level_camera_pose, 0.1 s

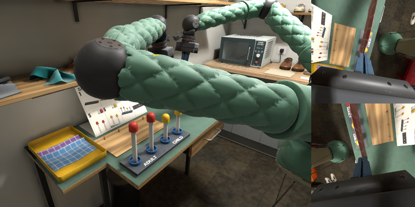R 146 258 1031, -15 97 -17, -76 0 65, 3. L 35 256 904, 15 97 17, 76 0 -65, 3. Base. Camera 645, 0 42 91, 100 0 0
R536564508485597483424500565003 L509564476515597517576500435003 B500500500

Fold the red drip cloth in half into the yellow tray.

R537564508486598483424500565005 L509564476515597517576500435006 B499557501
